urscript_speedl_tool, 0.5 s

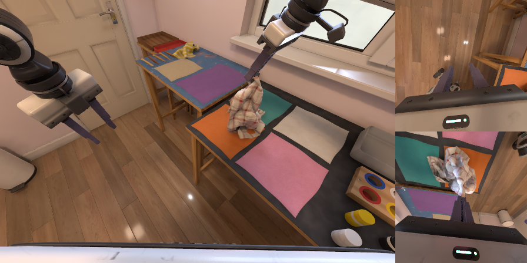R 172 246 440, -25 93 28, -75 0 -67, 2. L -280 327 267, 0 99 13, 51 -11 85, 50. Base. Camera 1304, 0 77 63, 100 0 0

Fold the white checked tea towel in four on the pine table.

speedl(in_tool([-0.063, -0.041, -0.163, 0.00, -0.44, 0.00]), a=5) # right
rq_move(255) # right
speedl(in_tool([0.000, 0.000, 0.000, 0.00, 0.00, 0.00]), a=5) # left
rq_move(155) # left
set_base([0.000, 0.000, 0.000])
